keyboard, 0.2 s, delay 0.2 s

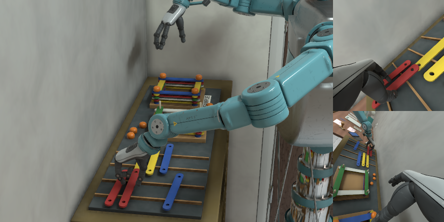R 15 552 1841, -1 100 0, -73 0 -68, 96, tips 15 -12 123, 21 106 124, 4 106 125. L -107 788 1273, 0 100 5, 98 0 -17, 15, tips 15 -26 124, 15 -69 125, 7 -43 74. Base. Camera 834, 0 41 91, 100 1 0

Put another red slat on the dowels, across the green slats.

L> d3 f2 x1
